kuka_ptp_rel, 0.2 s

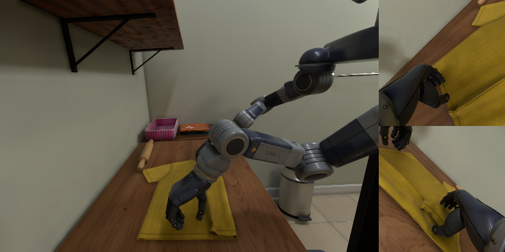R joints 64 63 -109 113 17 -49 57, 493 -149 35, 24 7 -97, 93 26 25, 60, tips 15 9 124, 21 84 125, 4 84 125, -12 84 122, -28 87 109. L joints -46 47 60 90 -31 -82 -21, 559 147 47, -9 0 -100, -100 1 9, 30, tips 15 -24 124, 21 -70 125, 4 -69 125, -12 -70 121, -28 -71 109. Torso joints 515. Base. Camera 521 521 394, 7 -96 -27, -100 -6 -5

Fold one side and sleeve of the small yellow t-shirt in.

R: PTP_REL {A1 0.30, A2 -0.27, A3 -0.23, A4 0.13, A5 -0.66, A6 0.21, A7 0.18}
R: GRIP(59.8)
L: PTP_REL {A1 0.17, A2 0.12, A3 -0.09, A4 -0.16, A5 -0.04, A6 0.01, A7 -0.03}
L: GRIP(30.6)
